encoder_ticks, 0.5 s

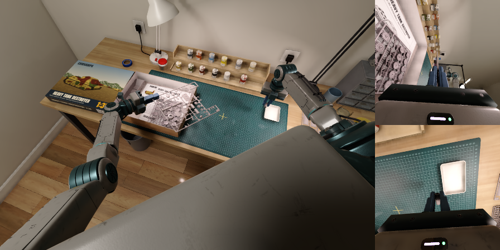R joints 8 49 67 49 -81 32, 466 -671 95, 1 0 -100, -76 -64 -1, 11. L joints 40 -15 29 77 -67 -21, 698 -150 173, 14 -98 -15, -4 -16 99, 4. Torso joints 882. Camera 117 -34 828, 48 -23 -85, -44 -90 0
2136,2603,2808,2605,1121,2417,11,2508,1883,2379,2927,1287,1808,4,882

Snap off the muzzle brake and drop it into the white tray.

2164,2596,2642,2613,1199,2252,6,2507,1883,2380,2928,1286,1808,0,882
